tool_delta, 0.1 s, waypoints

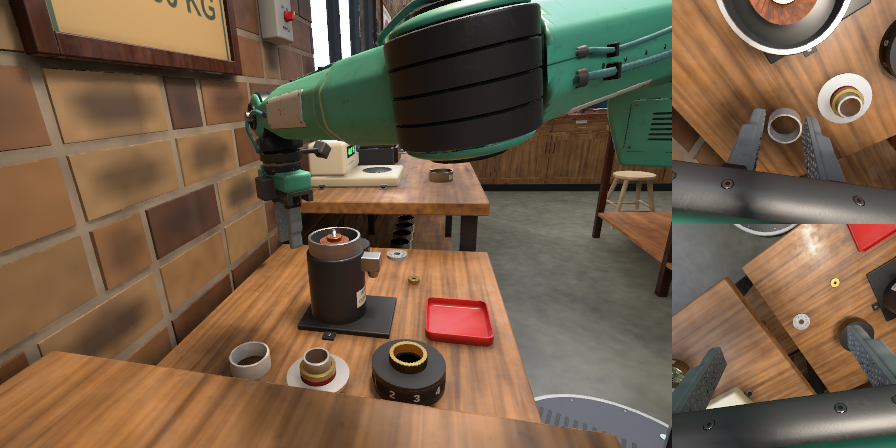R 295 -38 885, 0 100 0, -61 0 -79, 110. L -96 220 603, -1 100 0, 56 1 -83, 34. Camera 429, -2 32 95, 100 6 0

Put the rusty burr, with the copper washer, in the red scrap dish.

R500500500500500500500 L587484480500501500500
